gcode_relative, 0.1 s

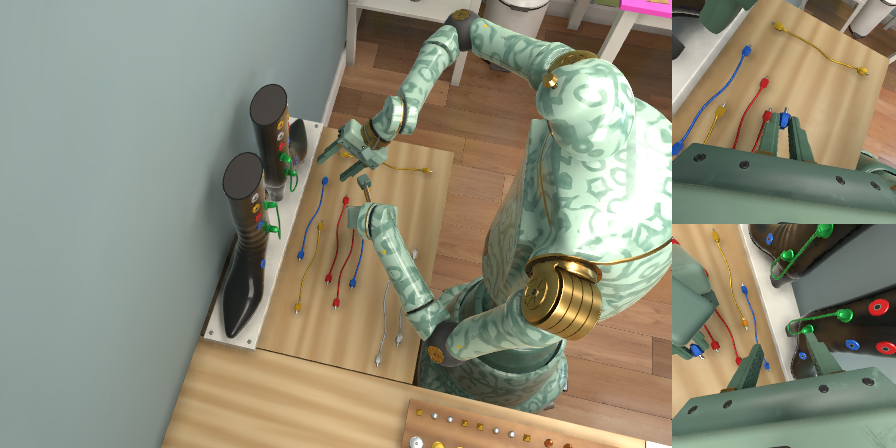R 523 -94 192, 61 29 -74, 78 -7 62, 60. L 428 -56 85, 15 -55 -82, -96 -26 0, 14. Base. Camera 348 730 1459, 9 -47 -88, -97 -22 2

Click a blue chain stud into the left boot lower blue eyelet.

T1 G91 G1 X-9.1 Y-19.4 Z-6.8 A-6.4 B-4.2 C8.8 S59.7
T2 G91 G1 X0.3 Y18.8 Z17.9 A-0.1 B-0.1 C5.1 S0.4
